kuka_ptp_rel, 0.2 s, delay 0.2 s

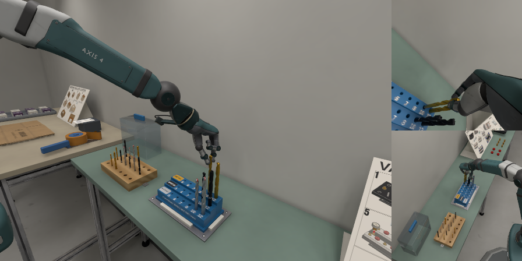R joints 45 23 99 15 -22, 502 -434 189, -6 -26 -96, 89 -45 7, 0, tips 15 36 124, 16 56 126, 6 45 63. Torso joints 618. Base. Camera 15 -613 460, 85 40 -33, 44 -90 2

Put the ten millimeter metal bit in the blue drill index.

PTP_REL {A1 0.03, A2 0.47, A3 -0.05, A4 -0.45, A5 -0.02}
